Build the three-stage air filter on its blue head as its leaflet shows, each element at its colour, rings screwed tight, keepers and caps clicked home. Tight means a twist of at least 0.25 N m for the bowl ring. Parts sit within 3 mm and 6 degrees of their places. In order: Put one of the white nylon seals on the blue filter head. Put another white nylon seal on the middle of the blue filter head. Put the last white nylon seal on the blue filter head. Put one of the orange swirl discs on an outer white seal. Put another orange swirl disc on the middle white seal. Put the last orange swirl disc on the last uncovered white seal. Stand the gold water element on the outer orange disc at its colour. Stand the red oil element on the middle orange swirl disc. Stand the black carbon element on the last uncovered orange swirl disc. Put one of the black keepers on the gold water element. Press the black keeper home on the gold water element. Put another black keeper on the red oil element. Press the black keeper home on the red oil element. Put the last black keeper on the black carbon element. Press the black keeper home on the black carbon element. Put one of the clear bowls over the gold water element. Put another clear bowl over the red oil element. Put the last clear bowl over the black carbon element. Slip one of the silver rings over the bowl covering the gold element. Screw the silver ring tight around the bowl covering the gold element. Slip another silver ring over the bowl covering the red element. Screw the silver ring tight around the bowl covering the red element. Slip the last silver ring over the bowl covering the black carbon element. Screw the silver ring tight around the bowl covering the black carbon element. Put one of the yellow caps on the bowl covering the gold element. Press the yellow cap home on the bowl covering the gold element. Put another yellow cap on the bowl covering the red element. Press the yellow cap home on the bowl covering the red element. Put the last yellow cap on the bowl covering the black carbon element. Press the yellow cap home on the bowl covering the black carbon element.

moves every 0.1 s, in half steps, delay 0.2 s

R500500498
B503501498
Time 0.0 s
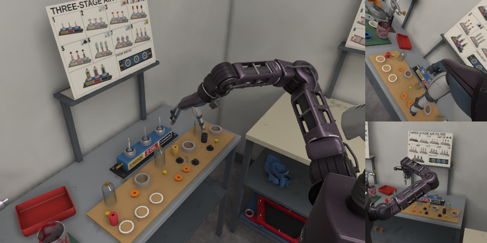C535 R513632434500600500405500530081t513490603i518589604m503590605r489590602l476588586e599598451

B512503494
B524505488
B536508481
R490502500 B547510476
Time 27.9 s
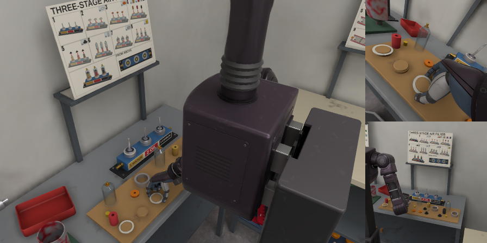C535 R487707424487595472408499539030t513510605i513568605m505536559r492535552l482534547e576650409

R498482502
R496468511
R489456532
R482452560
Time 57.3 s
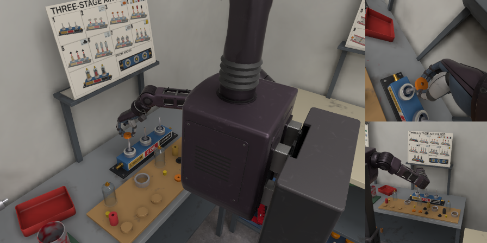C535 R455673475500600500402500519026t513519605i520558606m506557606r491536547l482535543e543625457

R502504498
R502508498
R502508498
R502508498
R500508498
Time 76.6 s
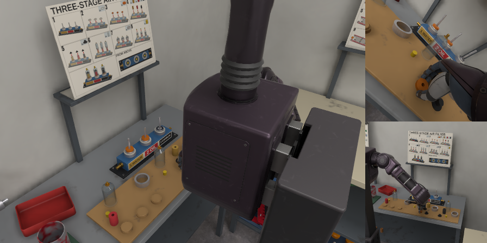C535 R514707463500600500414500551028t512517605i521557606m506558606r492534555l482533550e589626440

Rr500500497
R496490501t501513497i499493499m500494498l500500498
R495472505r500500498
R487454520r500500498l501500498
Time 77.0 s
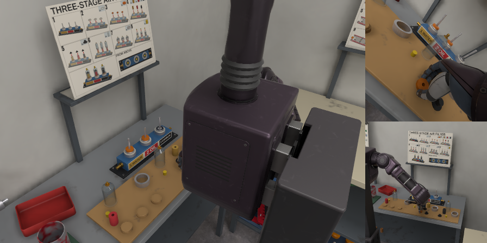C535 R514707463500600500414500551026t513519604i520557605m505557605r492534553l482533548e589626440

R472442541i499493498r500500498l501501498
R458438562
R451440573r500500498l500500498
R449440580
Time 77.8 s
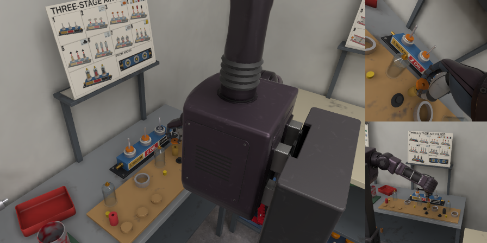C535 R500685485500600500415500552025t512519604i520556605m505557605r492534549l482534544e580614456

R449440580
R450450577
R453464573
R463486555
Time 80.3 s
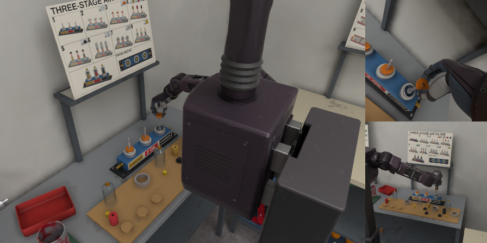C535 R484675512500600500415500552025t512519604i520556605m505557605r491535548l482535543e557615463

R500506498
R499506496
R499506496
R499506496
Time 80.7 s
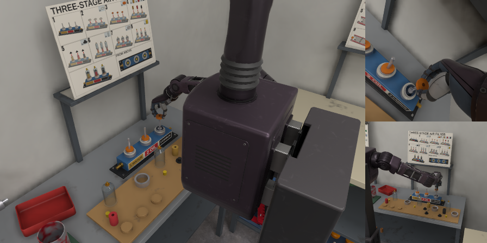C535 R484676512500600500415500552025t512519604i520556605m505557605r491535548l482535543e556616462

hold
hold
hold
R502514498
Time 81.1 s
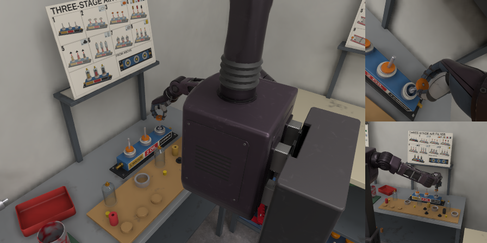C535 R484678512500600500415500552025t512519604i520556605m505557605r491535548l482535543e556617462

R502532498
R500542498
R499544496
R502540498
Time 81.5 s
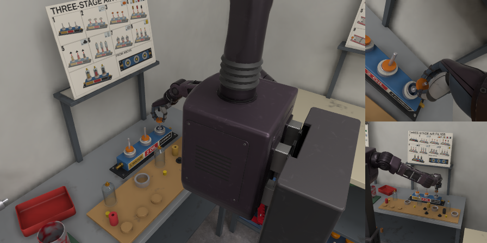C535 R484682512500600500415500552025t512519604i520556605m505558605r491535548l482535543e555618462

R502536498t502509498i499495499m500495499r500501499
R500522498t501503500i500498500m500498500r500501500
Rt500499500i500501500m500501500r500499500
Rt500497500i500503500m500503500r500499500
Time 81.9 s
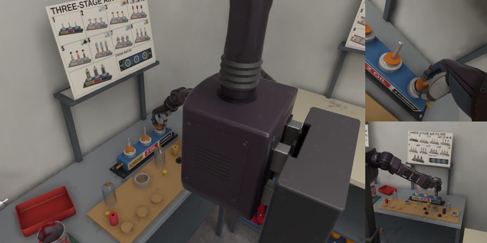C535 R484690512500600500415500552026t512519604i520557606m505558605r491535547l482535543e551622459

Rt500495500i500505500m500505500
Rt500491500i500511500m500510500r500500503l500499501
Rt500495500i500509500m500507500l500499504
Ri499505500r500501505
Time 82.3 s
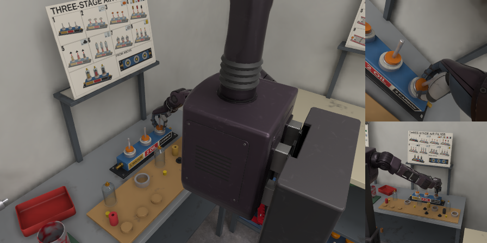C535 R484691512500600500415500552031t512516604i520560606m505561606r491534548l482535543e550622459

Rr500500505
hold
Rr500499503l500500501
Rl500500501
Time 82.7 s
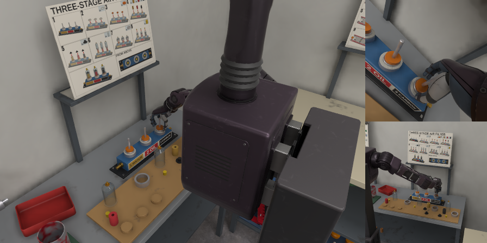C535 R484691512500600500415500552044t512511604i520568606m505567606r492534553l482534547e550622459

Rl500500501
Rl500500501
Rl500500501
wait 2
R501474496
R501450496l501500501
R502424498
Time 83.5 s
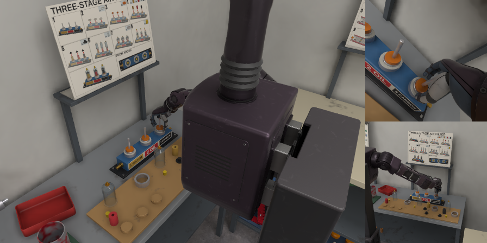C535 R484690512500600500415500552044t512511604i520568606m505567606r492534555l482534549e550622459

R501414496
R510418484500502500500l500499500
R521440468500504500500t500501500i500499500m500499500
R539480445500508500500t500506499i500497499m500497499r500500499
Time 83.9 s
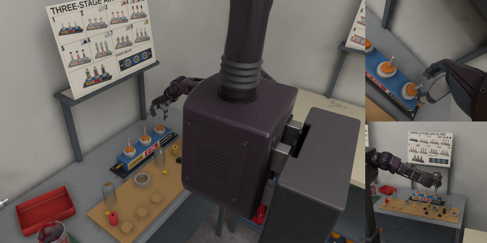C535 R484675512500600501415500552044t512511604i520568606m505567606r492534555l482534550e556617462

R552516426498510500500t500501500i500499500m500499500r500501500
R557546417498510500500t500505500i500497500m500497500r500500499
R555562420498510500500t500499500i501500500m500499500r500500501
R547576431498508500500e537516478
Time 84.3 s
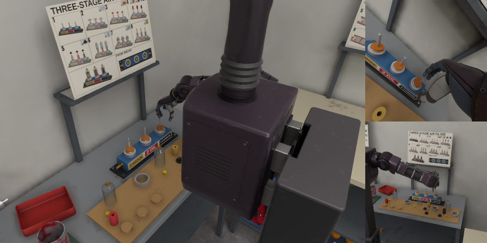C535 R493673501500600501418499557039t512514604i520566605m505566605r492534555l482533550e570611462

R537584443498508498500m500501500e522532474
R520574464m500501500
R511556482
R503530493
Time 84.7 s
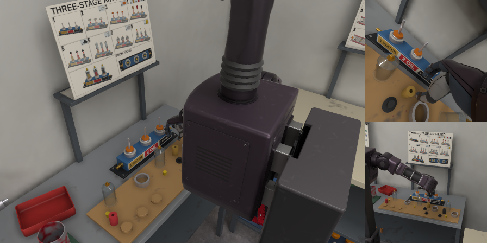C535 R502689487500600500421500562039t512513604i520565605m505565605r492534556l482533550e578614457

hold
hold
hold
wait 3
R498498500
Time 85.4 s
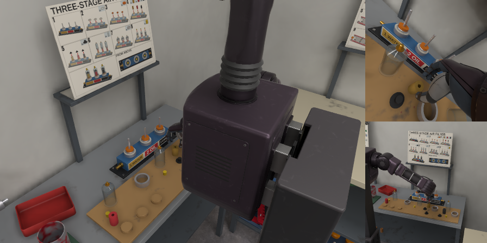C535 R503694486500600500422500562039t512513604i520565605m505565605r492534556l482533550e578619455

hold
hold
R500500498
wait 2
R500512498
R500524498
R498530498
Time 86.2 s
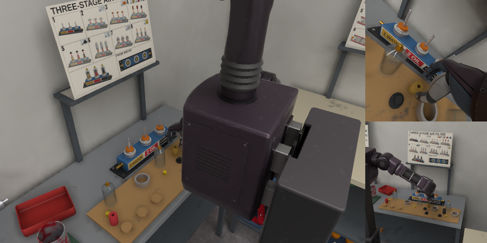C535 R502694487500600500422500562039t512513604i520565605m505565605r492534556l482533550e578619455

R498530498t500505500i499495500m500495500
R498528498
R500524498i500495500m500495500
R500514498t500504500i500495500m500495500
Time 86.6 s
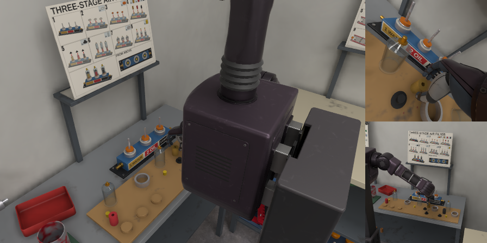C535 R502699487500600499422501562039t512513604i520565605m505565605r492534556l482533550e576622453

Ri500495500m500495500
Rt500503500i500495500m500495500
Rt500503500i500495500m500495500
R500500498t500499500i500495500m500495500
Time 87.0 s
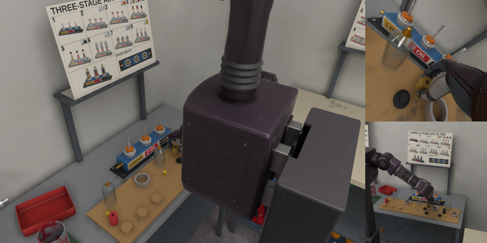C535 R502703487500600500422501562026t512519604i520558605m505558605r492534556l482533550e574624452

Rt500501500i500499500m500499500
Rt501507499i499498499m500498499r500500499
Rt501514497i499496498m500497498r500500497l501500498
Rt501515496i499495498m500495497
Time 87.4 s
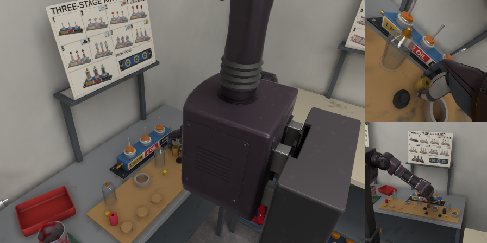C535 R502703487500600500422500562023t512518604i520554606m505554606r492534556l482533550e574624452

R498490498i499493498m500493497
R496470499t501513497i499492498r500500498l501500498
R489450496r500500498
R474436492r500500498l500500498
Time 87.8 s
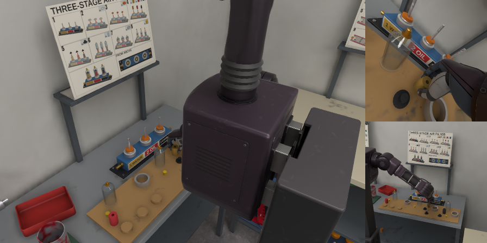C535 R502702487500600500422500562021t513521604i520555605m505554605r492534553l483533548e575624452

R457430487500496500500
R440428484500494500500i499493498r500500498l500500498
R430434479500494500500
R421438479500494500500
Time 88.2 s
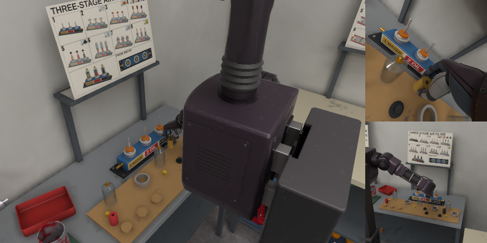C535 R496689485500600500421500561021t513521604i520554605m506554605r492533551l482533546e575620455

R415440476500492500500m499494498r500501498l500501499
R412444474500492500500
R412448474500492500500
R411452476500492500500
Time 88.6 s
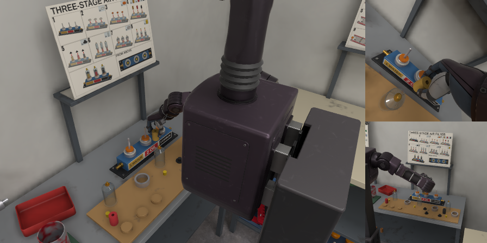C535 R480677481500600500418500557021t513521604i520554605m505554605r492534549l482533544e567621458

R415462478500494500500r499501499l500501499
R425474478500494502500
R442492481
R463508488
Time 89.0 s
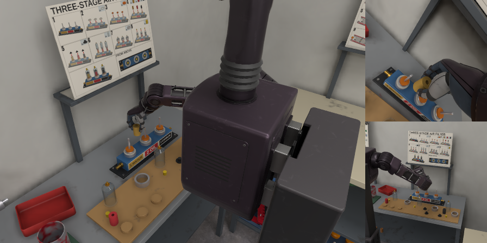C535 R462668477501600500415501553021t513521604i520554605m505554605r492535548l482534543e551624458

R481514493500498500500r500501499
hold
R499502496
hold
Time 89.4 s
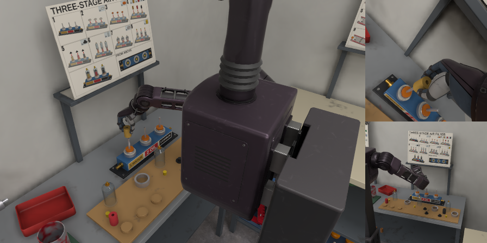C535 R455669475500600500414501551021t513521604i520554605m505554605r491535547l482535543e543626456

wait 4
R502498498
hold
hold
hold
R502500498
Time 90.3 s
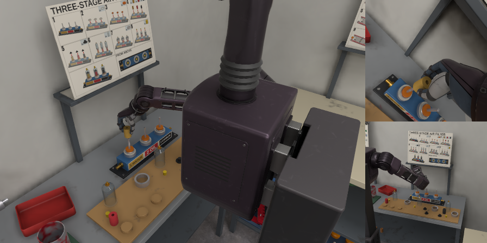C535 R456669475500600500414500551021t513521604i520554605m505554605r491536547l482535543e543626456

R501504496
R501508496
R499510496
R500508498
R500506498
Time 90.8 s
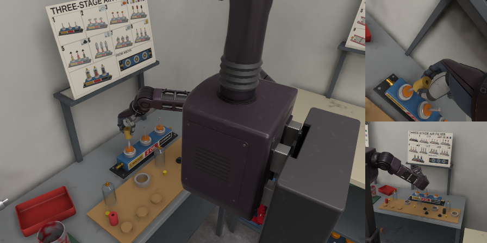C535 R456671475500600500414500551021t513521604i520554605m505554605r491536547l482535543e543627456

R500506498t500514496m500495498
R500508498
R502508498
R502506498
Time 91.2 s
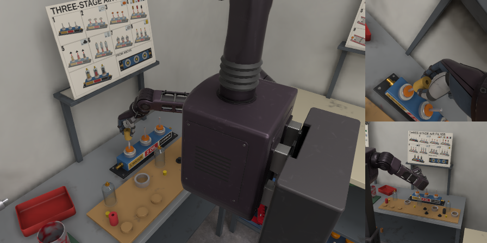C535 R456672475500600500414500551021t512521604i520554605m505554605r491536547l482535543e543627455

R500504498
R500502498
hold
hold
